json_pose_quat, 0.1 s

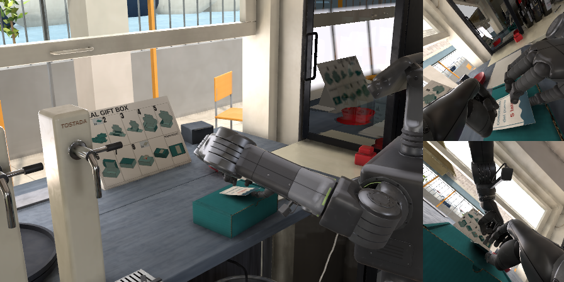R 476 -71 111, 82 -15 -55, 55 -1 83, 20, tips 15 29 125, 21 63 126, 4 64 125, -13 64 121, -27 66 110. L 549 -79 108, 6 -27 -96, -22 94 -27, 0, tips 21 -44 80, 17 -48 124, 6 -43 75, -10 -40 66, -22 -38 60. Base. Camera -267 1144 729, 56 -77 -31, -81 -59 -2
{"right": {"position": [0.476, -0.071, 0.111], "rotation": [0.378, 0.651, 0.591, 0.290], "gripper": 0.020, "thumb": [0.015, 0.029, 0.125], "index": [0.021, 0.063, 0.126], "middle": [0.004, 0.064, 0.125], "ring": [-0.013, 0.064, 0.121], "little": [-0.027, 0.066, 0.110]}, "left": {"position": [0.549, -0.079, 0.108], "rotation": [0.015, -0.115, 0.984, -0.138], "gripper": 0.000, "thumb": [0.021, -0.044, 0.080], "index": [0.017, -0.048, 0.124], "middle": [0.006, -0.043, 0.075], "ring": [-0.010, -0.040, 0.066], "little": [-0.022, -0.038, 0.060]}, "base": [0.000, 0.000, 0.000]}

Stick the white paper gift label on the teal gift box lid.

{"left": {"position": [0.550, -0.079, 0.095], "rotation": [0.015, -0.115, 0.984, -0.137], "thumb": [0.021, -0.045, 0.080], "index": [0.017, -0.048, 0.125], "ring": [-0.009, -0.040, 0.066]}}
